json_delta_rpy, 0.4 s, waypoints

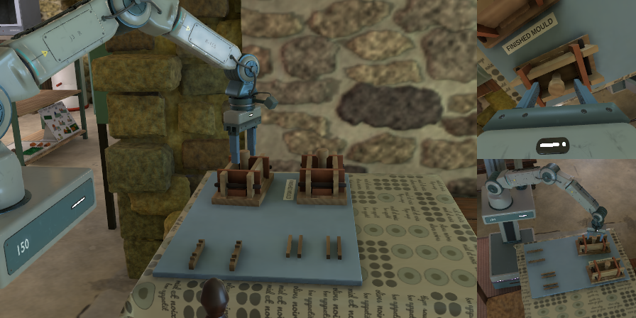R 423 572 842, 0 0 -100, -37 -93 1, 70. Camera 651 -784 1249, -17 94 -29, 99 17 -3

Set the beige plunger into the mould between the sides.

{"arm": {"position": {"x": -2.1, "y": -2.0, "z": 54.1}}}
